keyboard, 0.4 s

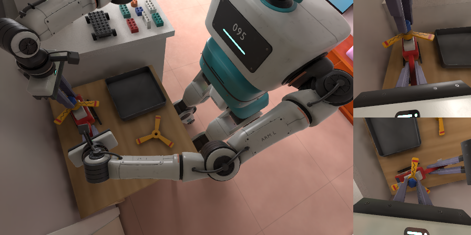R -288 565 290, 1 100 0, 6 0 -100, 30. L -236 653 212, -39 71 59, 83 0 56, 18. Base. Camera 721, 12 91 40, 99 -13 0

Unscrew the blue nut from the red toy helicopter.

R> a1 q46 x30 L> x18
